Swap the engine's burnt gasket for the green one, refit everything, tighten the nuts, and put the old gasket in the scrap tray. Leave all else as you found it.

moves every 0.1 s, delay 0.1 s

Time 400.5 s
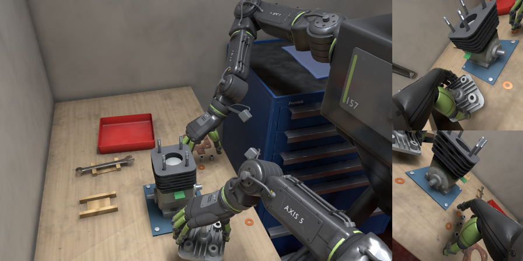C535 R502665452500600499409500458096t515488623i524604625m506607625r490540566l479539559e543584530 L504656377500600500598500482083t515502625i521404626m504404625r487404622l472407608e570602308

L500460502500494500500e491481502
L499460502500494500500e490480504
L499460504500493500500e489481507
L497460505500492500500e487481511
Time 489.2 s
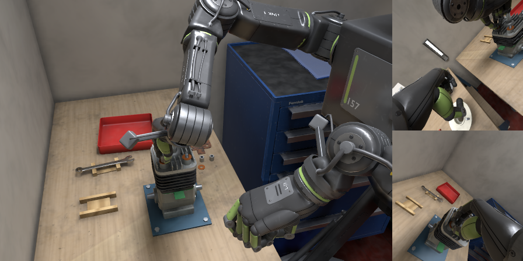C535 R482625403493598517466481592004t513537624i525557626m506555626r490543556l478542551e509557441 L526618342500600500600500499018t517477606i517430608m506456574r490460566l479461560e602570285

R499499501500496500500t500495500i500505500m500505500
R500499502499488499500t502494500i500505500m500507500r500498504l500498504
R501499502498477499500i499503500m500507499l500499503
R502498503497464498500t502499500m500503500r500498507l501498506e500483529
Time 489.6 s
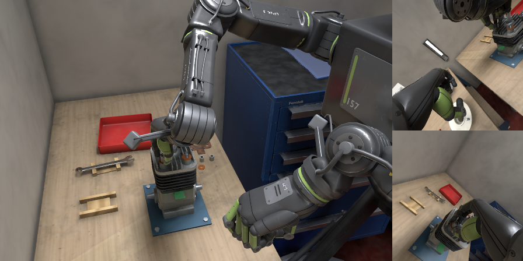C535 R481625403491598516458482589014t513532624i525562626m506560626r490543556l478542551e509556443 L526618342500600500600500499018t517477606i517430608m506456574r490460566l479461560e602570285

R502498504497454496500t501501500r500500504l500500503
R501498504497449494500m500499500r500500504l500500503
R500499503497448493500r500500502l500500502e503493558
R499499502497448493500r500500502
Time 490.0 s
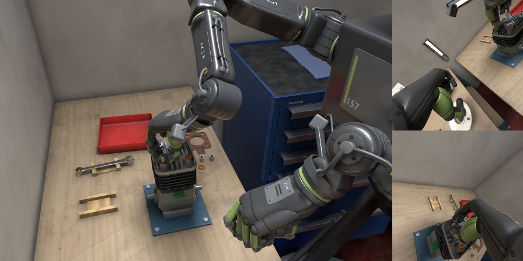C535 R481625403490599505412488545017t515530624i524563626m506563626r490541563l478540557e509549460 L526618342500600500600500499018t517477606i517430608m506456574r490460566l479461560e602570285

R500499501499449493500r500500502e508506558
R500500502501451494500l500500501e510507549
R499499501501452495500r500499501e511504537
R499499500501457496500l500499501
